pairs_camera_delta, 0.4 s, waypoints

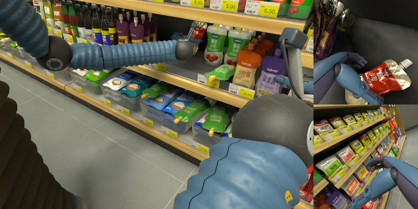R 291 -33 396, 33 -33 89, 94 18 -29, 116, tips 15 -27 139, 23 111 142, 6 111 142, -11 111 137. L 167 -328 1120, 64 -27 72, 76 36 -54, 105, tips 15 19 140, 23 -101 142, 6 -101 142, -10 -101 138. Camera 866, -2 -81 -58

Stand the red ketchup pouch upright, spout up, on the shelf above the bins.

R: position x=+0 y=+0 z=+0 rotation rx=+0.1 ry=+0.0 rz=-0.1 | L: position x=+0 y=-1 z=-2 rotation rx=-5.1 ry=-5.1 rz=+5.4 thumb thumb_x=+0 thumb_y=+0 thumb_z=+1 index index_x=+0 index_y=-1 index_z=+0 middle middle_x=+0 middle_y=+0 middle_z=+0 ring ring_x=+0 ring_y=+0 ring_z=+0
